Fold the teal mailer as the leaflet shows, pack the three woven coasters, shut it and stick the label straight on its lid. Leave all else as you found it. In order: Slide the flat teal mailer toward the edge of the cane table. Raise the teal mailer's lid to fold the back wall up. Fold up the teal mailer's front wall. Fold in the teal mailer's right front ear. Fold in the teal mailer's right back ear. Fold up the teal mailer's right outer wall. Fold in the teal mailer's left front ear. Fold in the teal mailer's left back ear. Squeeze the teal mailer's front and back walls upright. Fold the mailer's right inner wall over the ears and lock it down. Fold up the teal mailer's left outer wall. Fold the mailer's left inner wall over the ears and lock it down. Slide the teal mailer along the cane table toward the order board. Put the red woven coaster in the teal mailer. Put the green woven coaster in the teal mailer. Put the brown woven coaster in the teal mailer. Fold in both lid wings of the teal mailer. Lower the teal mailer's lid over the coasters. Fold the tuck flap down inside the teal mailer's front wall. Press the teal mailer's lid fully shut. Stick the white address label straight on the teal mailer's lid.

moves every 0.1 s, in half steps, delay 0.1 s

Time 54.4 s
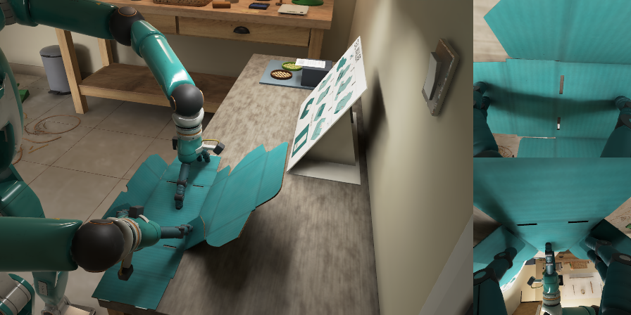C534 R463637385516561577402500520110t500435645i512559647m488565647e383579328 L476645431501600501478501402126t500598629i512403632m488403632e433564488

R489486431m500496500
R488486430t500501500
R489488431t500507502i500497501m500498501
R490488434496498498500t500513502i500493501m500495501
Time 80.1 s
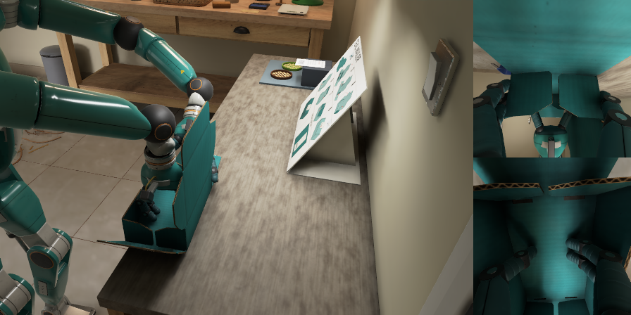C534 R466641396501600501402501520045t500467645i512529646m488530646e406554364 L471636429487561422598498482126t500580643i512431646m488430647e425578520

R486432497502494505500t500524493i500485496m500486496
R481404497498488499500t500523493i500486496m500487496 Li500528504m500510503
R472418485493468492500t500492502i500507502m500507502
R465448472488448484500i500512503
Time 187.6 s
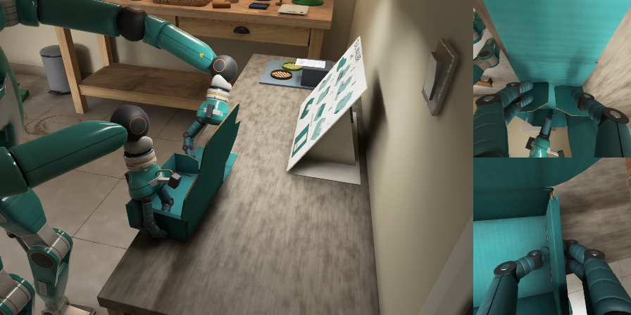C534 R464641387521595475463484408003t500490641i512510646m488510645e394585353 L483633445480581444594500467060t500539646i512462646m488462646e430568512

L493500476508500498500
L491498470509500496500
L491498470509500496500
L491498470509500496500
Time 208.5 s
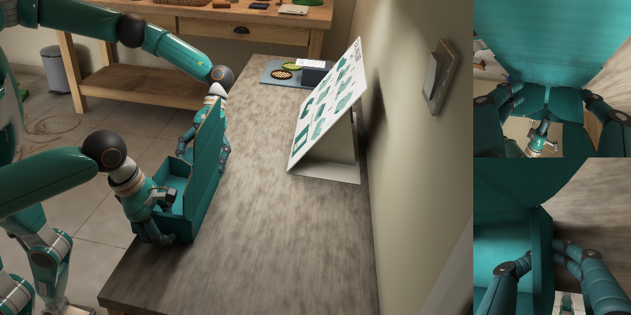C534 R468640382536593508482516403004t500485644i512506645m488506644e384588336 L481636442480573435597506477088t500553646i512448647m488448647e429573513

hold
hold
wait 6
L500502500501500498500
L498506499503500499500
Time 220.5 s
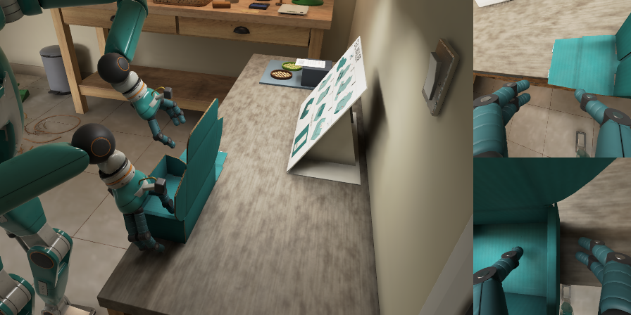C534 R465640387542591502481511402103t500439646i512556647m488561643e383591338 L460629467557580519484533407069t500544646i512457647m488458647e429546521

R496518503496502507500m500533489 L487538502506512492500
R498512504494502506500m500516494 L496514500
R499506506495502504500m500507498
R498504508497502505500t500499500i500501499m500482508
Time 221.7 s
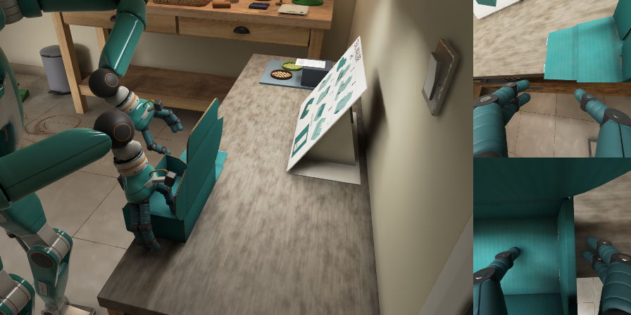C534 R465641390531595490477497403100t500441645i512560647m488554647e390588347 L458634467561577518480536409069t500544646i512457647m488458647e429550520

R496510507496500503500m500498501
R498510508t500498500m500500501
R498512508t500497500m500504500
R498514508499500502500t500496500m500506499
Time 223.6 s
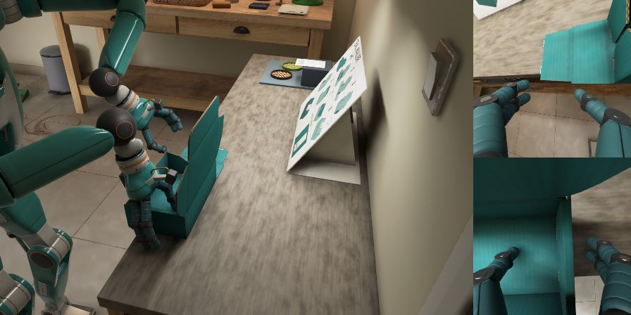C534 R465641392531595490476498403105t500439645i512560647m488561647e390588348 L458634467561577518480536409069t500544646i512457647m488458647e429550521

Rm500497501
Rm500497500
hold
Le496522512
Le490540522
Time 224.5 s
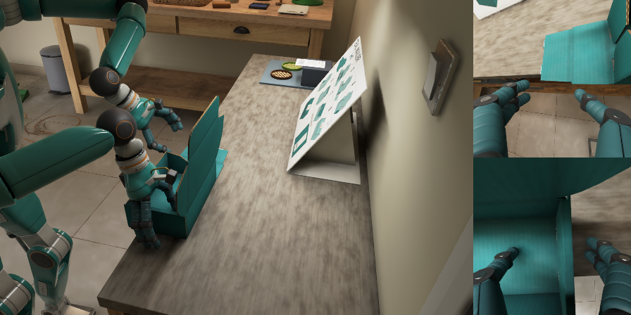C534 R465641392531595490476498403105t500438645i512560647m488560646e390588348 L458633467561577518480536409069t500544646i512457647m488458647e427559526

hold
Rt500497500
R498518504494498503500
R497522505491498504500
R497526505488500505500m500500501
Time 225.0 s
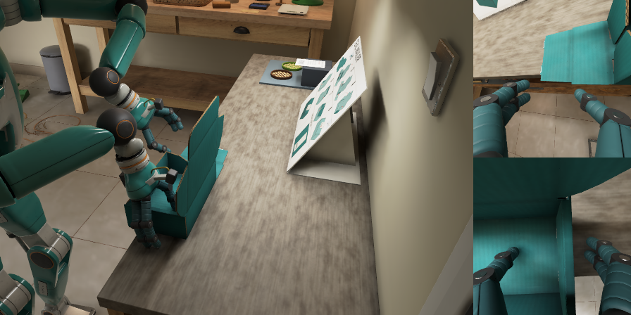C534 R465641392531595490476497403104t500439645i512560647m488558647e391588349 L458633467561577518480536409069t500544646i512457647m488458647e427559526

R496530503486500506500m500501500
R496534503
R496538503487500507500
Rm500501500
R496538500
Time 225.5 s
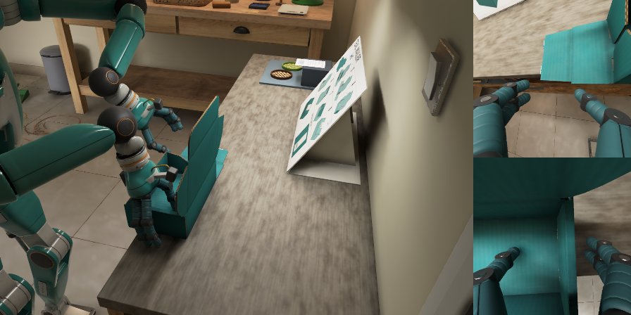C534 R465641392531594488476496403103t500440645i512560647m488559647e391588349 L458633467561577518480536409069t500544646i512457647m488458647e427559526

hold
Rt500495501
hold
hold
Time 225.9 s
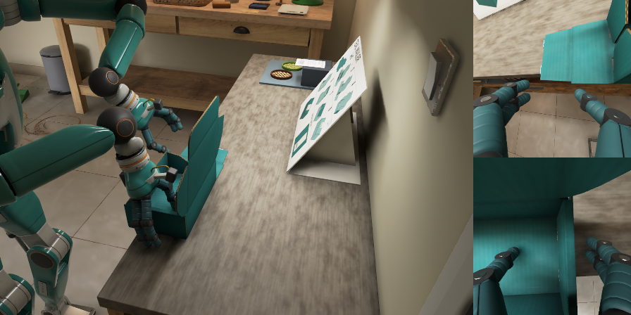C534 R465641392531594489476496403104t500439645i512560647m488560647e391588349 L458634467561577518480536409069t500544646i512457647m488458647e427560526

L508518511
L512536520500502500500
L515546522502504501500
L520542518
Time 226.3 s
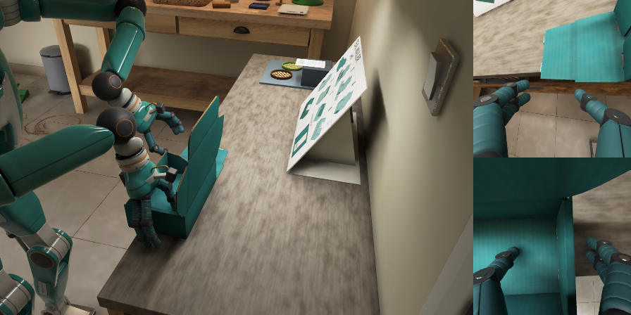C534 R465641392531594489476496403104t500439646i512560647m488560647e391588349 L459638470561577518480537409069t500544646i512457647m488458647e426561527

L530534507501502498500
L539524498
Rt500495500 L537512495500502500500
L527500496499502502500
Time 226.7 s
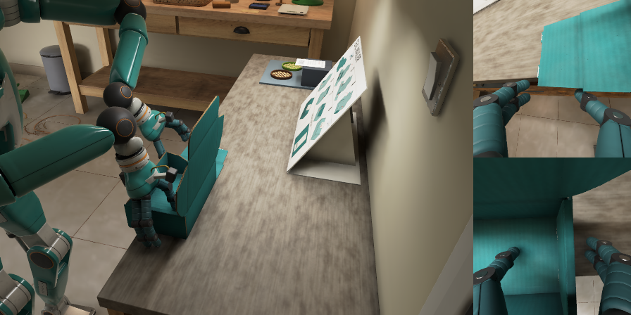C534 R465641392531594489476496403104t500439646i512560647m488560647e391588349 L465645471562577517479538410069t500544646i512457647m488458647e425564527

L518478496495506502500
L516462500492510502500
R496538503486500509500 L518462500485516508500
L521472500478520511500
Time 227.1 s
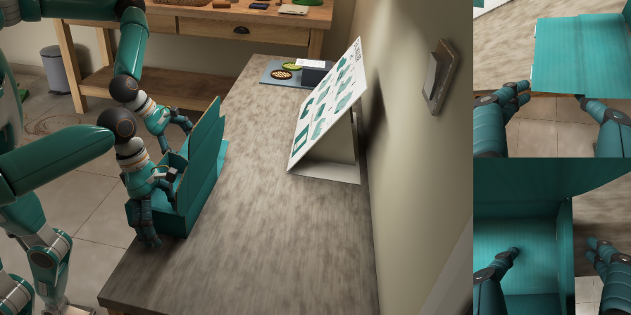C534 R465641392531594489476496403106t500438646i512560647m488560647e391588349 L468640470561579511472534410069t500544646i512457647m488458647e425561529

Rt500497500 L519478499472522510500
R493538501t500500501 L515482497469522511500
R492538498t500505502 L511484492469522511500
Rt500508502m500499500 L510484490469520511500t500497500i500502500m500502500
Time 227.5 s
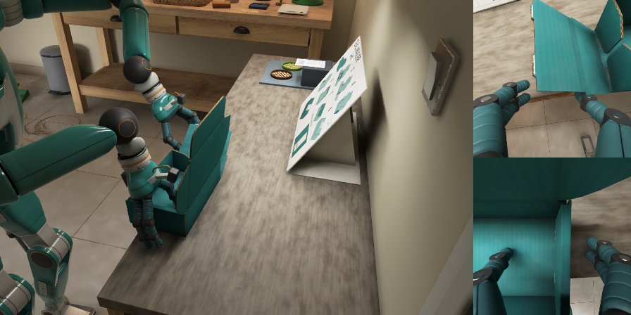C534 R465641393531594489476496403114t500429644i512560647m488561647e391588350 L471635469554583485456513411069t500544646i512457647m488458647e419554540

R492538498t500511503m500499500 L508484486468516513500t500494500i500505500m500505500
R492540498t500513503 L504486480467514514500t500486498i500511499m500511499
Rt500514503m500498500 L501490473466512516500t500478495i500519497m500519497e495478504
Rt500515503 L501490473467508519500t500478495i500519497m500519497
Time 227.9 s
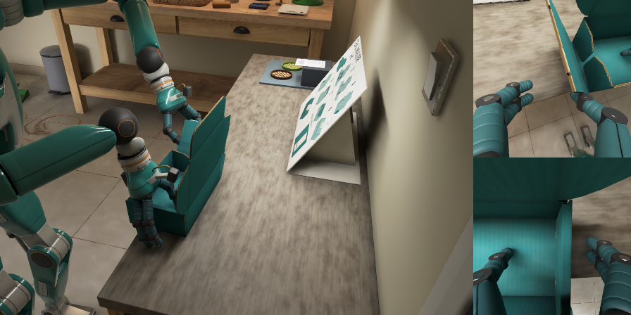C534 R465642393531594489476497403114t500431644i512560647m488562646e391588350 L471632465542580457444486418044t500529644i512468646m488468646e414548546

R492540494t500517503m500496500 L500488470470502522500t500508502i500496501m500496501
Rt500518503m500496501 L499488468475500525500t500515504i500493502m500493502e507494490
R491542491t500519503 L498480465481498524500t500521504i500490502m500490502e506502492
Rt500520503m500495501 L494478465486496522500t500514501e506502494
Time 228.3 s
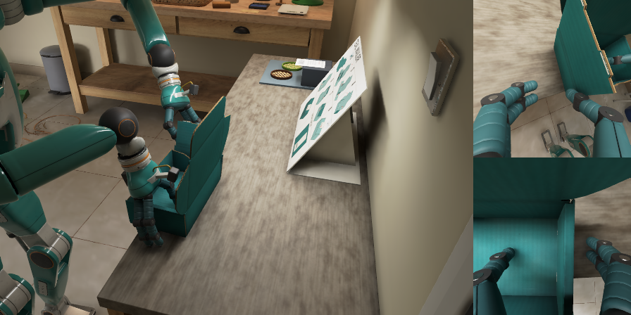C534 R465642394532594490476497403111t500433644i512560647m488562646e391588350 L470628458529576442448462424049t500534646i512468646m488468646e416546544

Rt500521503 L494484477492496516500
R490542488t500522504 L499492486495496509500
Rt500523504m500493502
Rt500523503 L499500493t500505501
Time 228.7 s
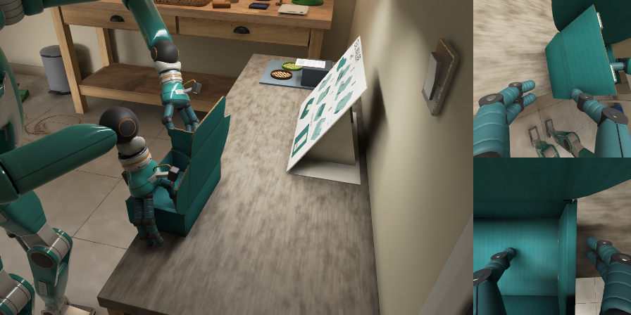C534 R465641394532594490477497403110t500435644i512560647m488562646e391588350 L469625455525576440453455424054t500538646i512466647m488466647e416546544

Rt500524503
Rt500524503m500493502
Rt500525503 Lt500505500
L502502496m500499500
Rt500526503m500492501 L511500497502504501500
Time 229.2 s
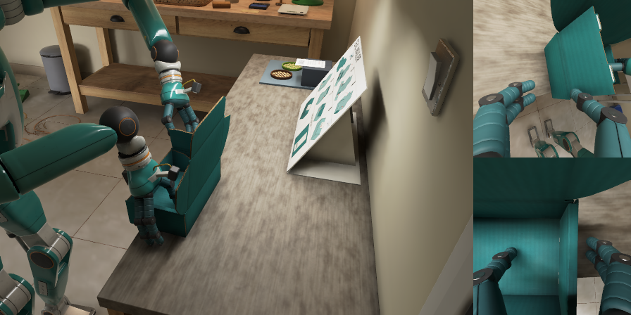C534 R466641394532594490477497403108t500436645i512560647m488562647e391588350 L469625455525576439453455424054t500537646i512466647m488466647e416546544

L518494496502508501500i500499500
Rt500527503m500492501 L516486483502504505500m500499500
L507482470503498511500
Rm500493501 L507490456504496514500t500503500
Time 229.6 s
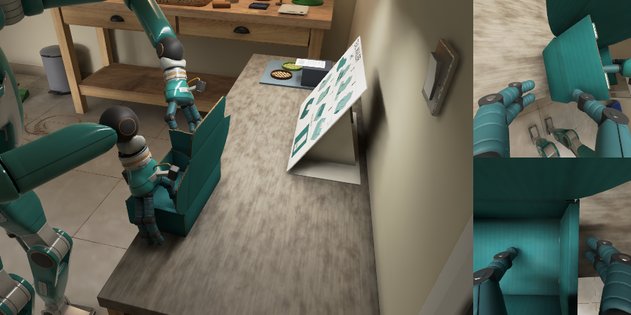C534 R466641395532594490477497403106t500437645i512560647m488559647e391588350 L471622452520577440453454425056t500538645i512465647m488465647e418546541

Rt500526502m500494501 L511504454505498516500t500500501i500501500m500501500
L516516454507498517500t500496500i500503500m500504500
Rm500497501 L520522459510498515500t500489499i500509499m500509499
R491544484 L521522466511498508500t500480495i500516497m500515497
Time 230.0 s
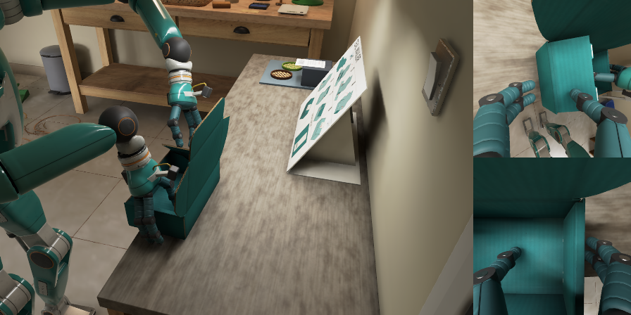C534 R465641394532594490477498403098t500443646i512560647m488556647e391588350 L473623444513581442458452423051t500536645i512467647m488467647e423548534

Rt500517502m500499501 L518522471513496505500t500477493i500519495m500518495
Rt500514502m500501500 L515524476518494500500t500503502i500497501m500498501e525482450
Rt500511502 L513524480525492495500i500492503e523470444
R490544485t500509502m500503499 L510526485531490489500t500516506
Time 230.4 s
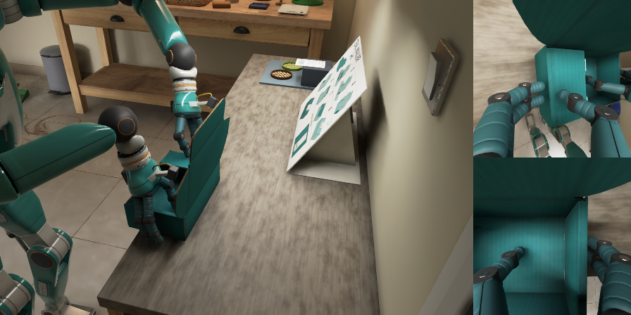C534 R465641394532594490477498403093t500448646i512560647m488556648e391588350 L476626439513587451462459417026t500521643i512478645m488478645e428547524

Rt500508502m500503499 L507526488532490483500t500508503i500498501m500498501
R491542486t500507502m500503499 L506532492529488479500
Rt500506502 L509538496527488480500t500501500i500502500m500503500
Rt500505502 L513544498530488487500t500492498i500504499m500504499
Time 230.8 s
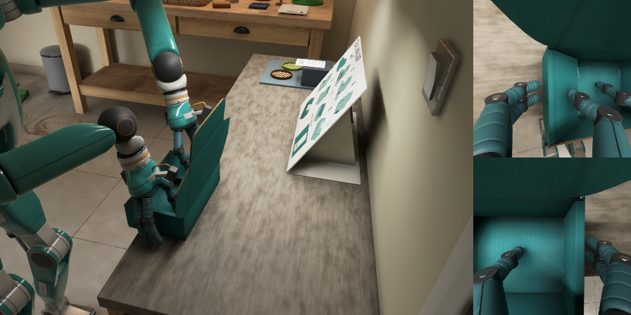C534 R465641394532594490476497403097t500445647i512560647m488559647e391588350 L477631437527592472465482408043t500533647i512473647m488473647e432541512

Rt500504501 L513542500532488495500t500490497i500504499
Rt500504501 L514530503528490499500i500504499m500503499
Rt500503501 L513518509521494500500t500494499i500503500m500502500
Rt500503501 L511512513512496502500t500494499i500503499m500503499
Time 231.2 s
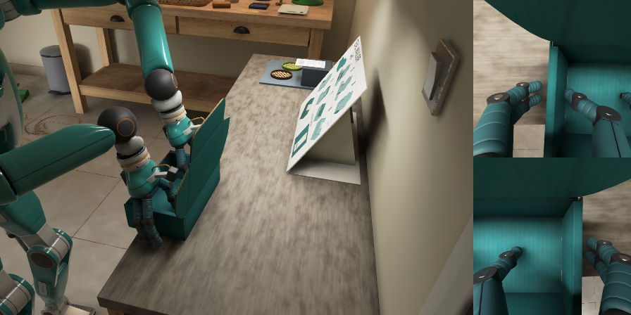C534 R465641393532594490476497403100t500443646i512560647m488560647e391588349 L479638437533594493472502404032t500526645i512477646m488477646e434542499

Rt500502501 L512512516510496503500t500493499i500503500
L513512518m500502500
R493542496t500502501 L512512520i500502500
Rt500502501 Lm500501500
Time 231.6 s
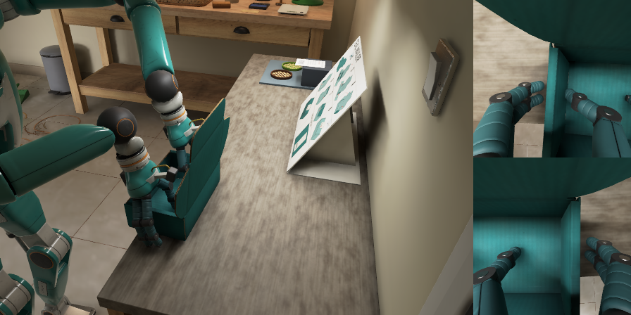C534 R465641393532594489476497403102t500441646i512560647m488560647e391588349 L479637438532595497472506404031t500528645i512480646m488479645e434542496

Rt500501501
hold
Rt500501501 L512514516502498501500
Rt500501501 L513512518495502502500
Rt500500501 L512512520487504502500
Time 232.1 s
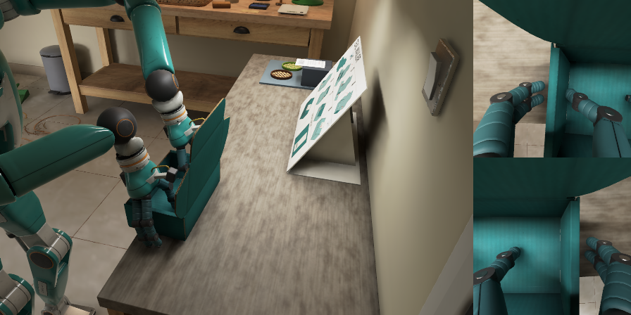C534 R465641393532594489476497403102t500441646i512560647m488560647e391588349 L479637438532595497472506404031t500529645i512481646m488480645e434542497

L512512520485504503500t500490498m500501500
L509510514482506504500t500490498i500501499
Rt500505502 L507508513482506504500t500490498i500502499m500502500
R493540496t500506502 L507506513482506504500t500489497i500502499m500502499
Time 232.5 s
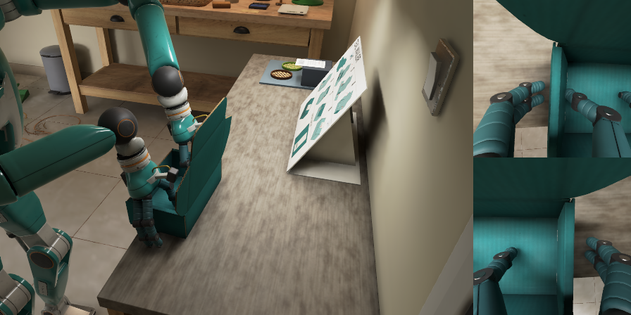C534 R465641393532594489476497403108t500436645i512560647m488560646e391588349 L480638439529594482468492406028t500527645i512482645m488481645e433544506

Rt500507502 L507506513482506504500t500488497i500502499m500502499
Rt500508502 L507506513484504505500t500485496i500504499m500504499e493508530
Rt500509502 L507504513489502503500t500485496i500504499m500504499
L507504513495502502500t500484495i500505499m500505499
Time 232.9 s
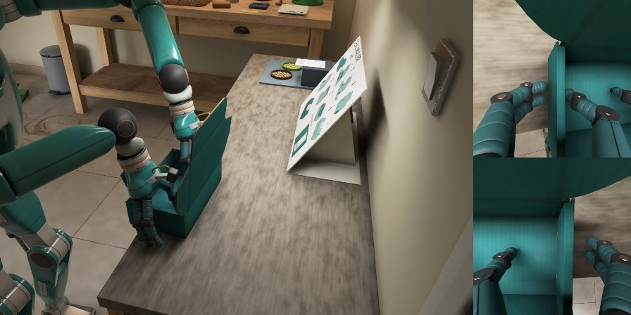C534 R465641393532594490476497403109t500434644i512560647m488561646e391588350 L480638439525592470464480409023t500525645i512485644m488484644e432546512

R491542495t500512503 Lt500484495i500505499m500505499
Rt500514503 Lt500483494i500506499m500505499
Rt500515503m500498501 Lt500482494m500506499
R490542493t500516503 Lt500481493i500507498m500506498
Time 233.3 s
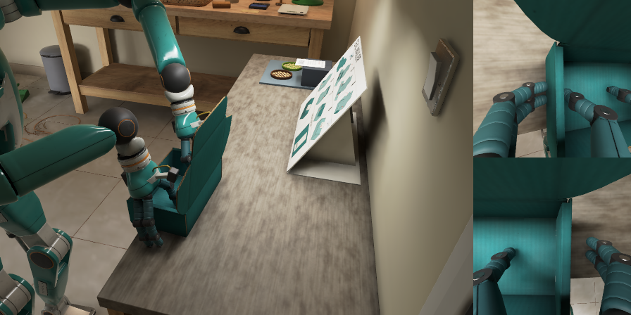C534 R465641393532594489476497403111t500433644i512560647m488561646e391588350 L480638440525591468464478409020t500523645i512486644m488486644e432546512

Rt500517504 Lm500507498
Rt500517504m500497501 Lt500480492i500508497
Rt500518504m500496501 Lt500479492m500508497
Rt500519503 L506504506507496499500i500509497
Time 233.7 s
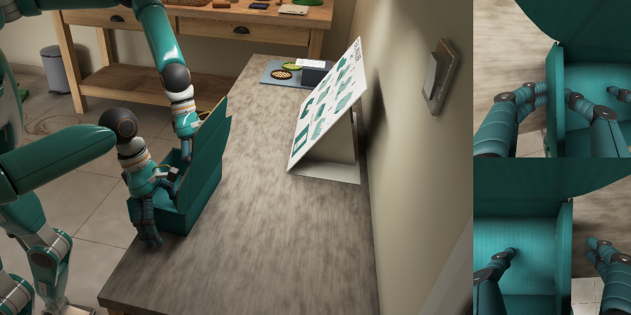C534 R465641393532594490476497403110t500434645i512560647m488562646e391588350 L480638440525591468464478409019t500523645i512487644m488487644e432546512

Rt500520503 L507504504519494499500t500478491m500509497
Rt500520503m500495501 L507506504525492495500t500477490i500510496m500509496
Rt500521503 L508506502525492495500t500477490i500511495m500511495
L510508503527492496500i500513495m500512495
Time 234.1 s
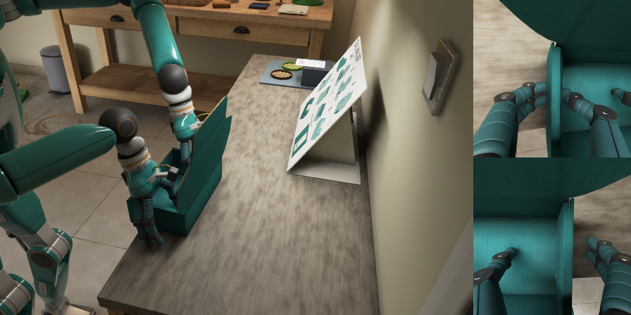C534 R465641394532594490476497403109t500435645i512560647m488562646e391588350 L480638439527594478466488407018t500522645i512486645m488486645e433544507

Rt500522503m500494501 L512508504527492496500t500477491i500514494m500514494
Rt500523503 L511508506520494497500i500516493
Lt500478491i500517492m500516492
Rt500524503m500494501 Lt500478491i500519492m500518492
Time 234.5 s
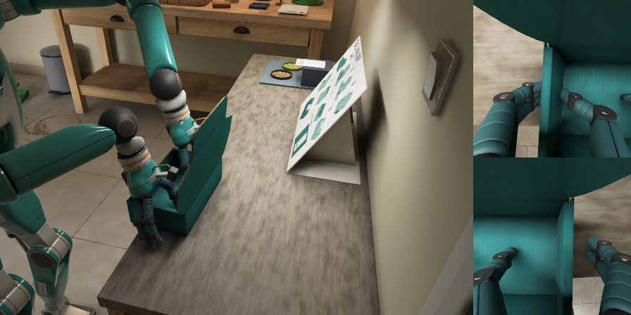C534 R465641394532594490476497403108t500435645i512560647m488561646e391588350 L480638439530595494471504405018t500519643i512484645m488484646e434542498

R490544488
Rt500524502
Rt500524502
Rt500524502 Lt500483494i500517492m500516492
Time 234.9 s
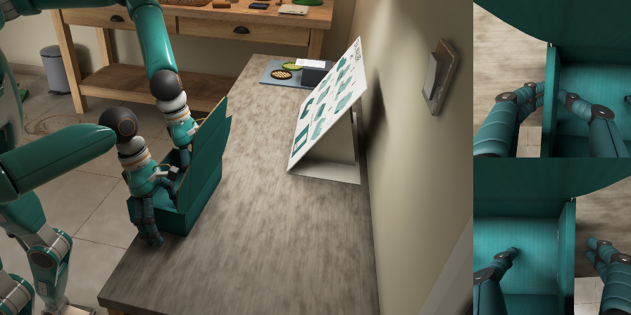C534 R465641394532594490476498403106t500437645i512560647m488560647e391588350 L480639440531595496471505404006t500513641i512489644m488489644e434543497

Lm500515493
L507504499498500499500
Rt500524502 L506504501492504498500i500516493
L508502502483508498500i500517492
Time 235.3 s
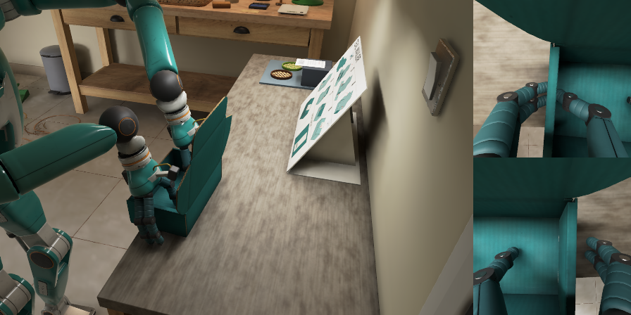C534 R466641394532594490476498403105t500438645i512560647m488560647e391588350 L481639440531595496472505404003t500511642i512491644m488491644e434543498

L508502502477508497500
L508502502475510496500
L508502502475510496500
L508500502475510496500
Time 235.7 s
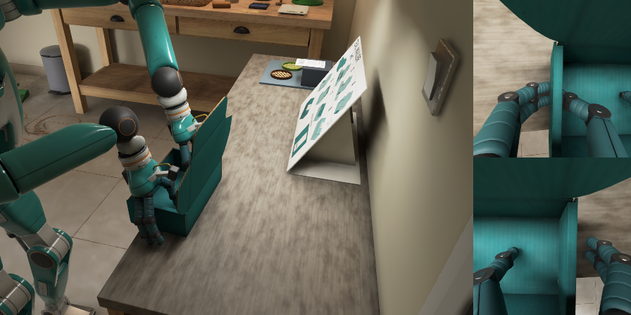C534 R466641395532594490476498403105t500439645i512560647m488560647e391588350 L481639440533593481466493406003t500512643i512491644m488492643e433543506

L509500500476510494500
L509500500476508494500t500480491i500517492m500514494
Rt500524502 L509498500475508496500
L507498499478508495500e492506528
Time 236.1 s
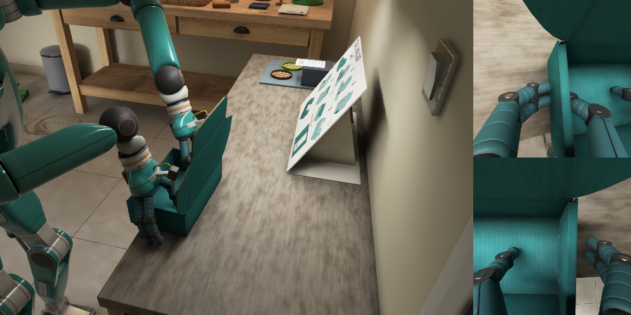C534 R466641395532594490476498403104t500439645i512560647m488560647e391588350 L481639441534587464459479411004t500514644i512492644m488493642e431546515

L508498498484506496500
Rm500496501 L508498498490504497500
hold
Lt500477488m500512495
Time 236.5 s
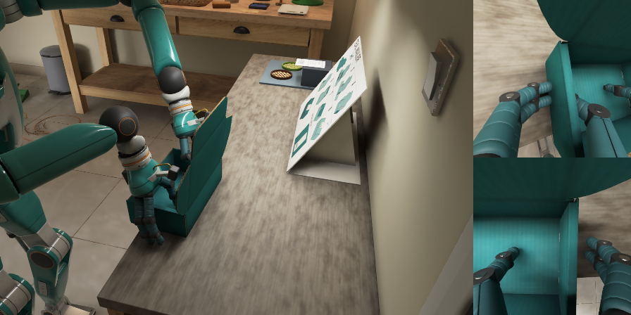C534 R466641395532594490476498403103t500440645i512560647m488559647e392588350 L481639441533582453455470416004t500515645i512493644m488493642e430547519

hold
Rt500518502m500499500
Rt500515502
R490546485t500512502m500501500
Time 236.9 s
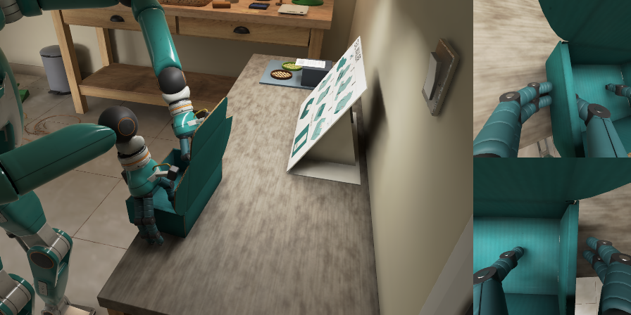C534 R465641394532594490477498403095t500447646i512560647m488557647e391588350 L481639440533582453455470416004t500515645i512493644m488493642e430547519

Rt500511502m500503500
Rt500509502
Rt500508502 L504502500
R490544488t500506501m500501499 L504508500
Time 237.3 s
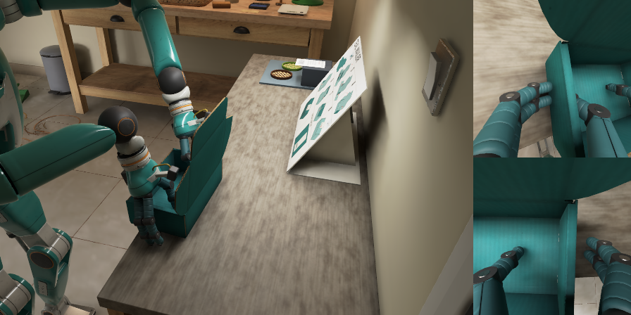C534 R465641394532594490477498403097t500446647i512560647m488559647e391588350 L481639440534582453455470416004t500515645i512493644m488493642e430547519

Rt500505501 L504514500496500495500m500511496
Rt500504502 L504520500495500488500
Rt500503502 L504526500494500486500
Rt500502502 L504530500494500486500
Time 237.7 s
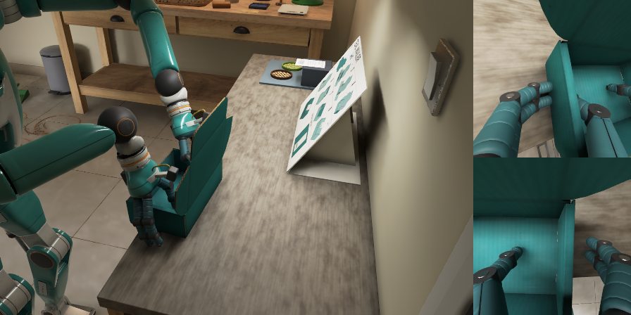C534 R465641393532594489476497403099t500444646i512560647m488560647e391588350 L481639440539578451453471417004t500515645i512494644m488494642e429550521

Rt500501501 L504534500496500486500t500475486i500512494
Rt500501501 L505536498496502486500
Rt500500501 L505538498496502486500
Rt500500501 L505538498496500486500
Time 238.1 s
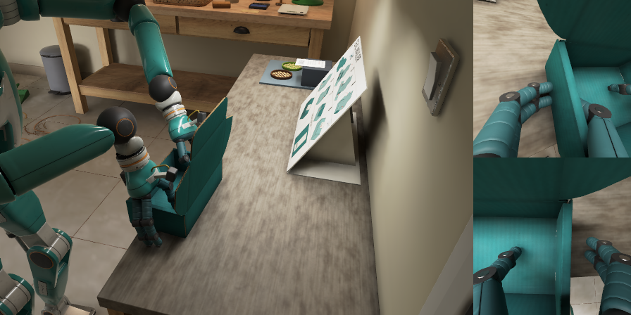C534 R465641393532594489476497403101t500442646i512560647m488560646e391588349 L482640440547571448450473418004t500515644i512494643m488494641e426559527

Rt500499501 L505540498494500486500
Rt500499500 L505540498493502483500
Rt500499500 L506538501
Rt500499500
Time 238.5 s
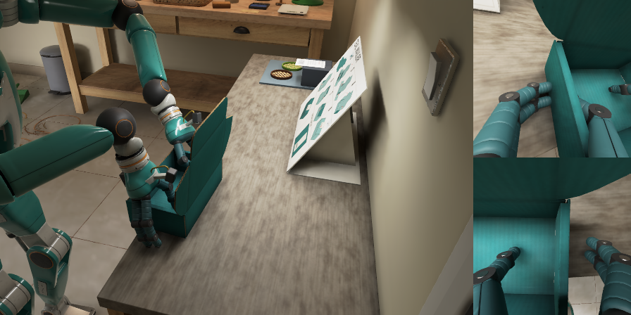C534 R465641392532594490475498403103t500440646i512560647m488560646e391588349 L482640440553567448449476417004t500514644i512493644m488493641e423567531

R496540500t500499501
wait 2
R497508501493498505500t500499501 L504514500497502496500
R500480500499500502500 L504496500498500499500e490514510
R513474500498498499500 L509492500497500496500e487516511
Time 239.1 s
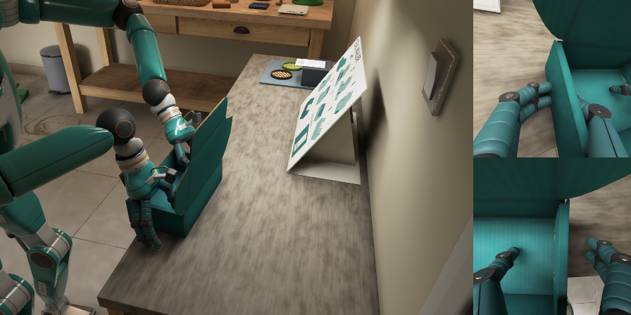C534 R464641392531594491476498403104t500439646i512560647m488560646e391588348 L482640440553568449450477417004t500514644i512493644m488493641e423567531

R524478502496496498500 L514492503496498495500e491514504
R529500502496492500500 L518502505497494496500t500478488m500513494
R540510501497490501500t500501499 L524508506498492499500
R547510500499490502500 L529508504498490499500
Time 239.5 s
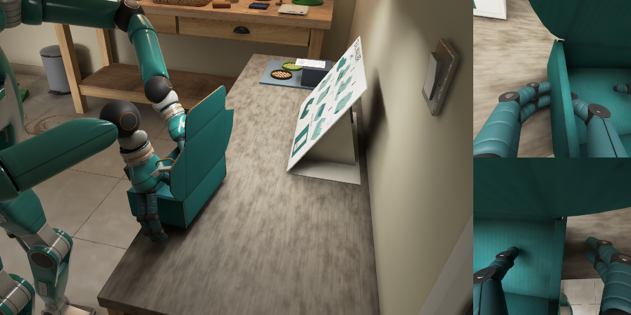C534 R469637393533594491478498402105t500438646i512560647m488560646e393585349 L485638441555567451452477415004t500513644i512492644m488492643e422568532

R544510503501490503500 L529508504498490499500
R532510504 L519510503500494500500
R521510502500496500500 L512508504500496500500
R510510498500496500500 L505508503
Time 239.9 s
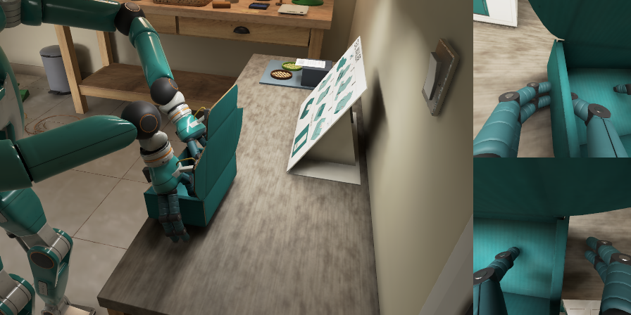C534 R479636393533594492484498401104t500439645i512560647m488560646e397581355 L491638442559567454458477412004t500513644i512492644m488492643e423570529

R503510499
R500508500 L500508500499500502500
hold
hold
